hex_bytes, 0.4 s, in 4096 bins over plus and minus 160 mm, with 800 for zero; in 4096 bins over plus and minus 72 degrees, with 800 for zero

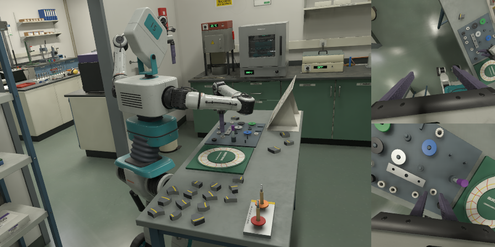R 158 633 1679, 0 100 -1, -7 -1 -100, 38. L -151 242 2000, 0 100 0, 74 0 -67, 128. Base. Camera 1519, -3 32 95, 100 10 0

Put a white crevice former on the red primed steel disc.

8007FF84F800800800B42800800800800800800000800800800
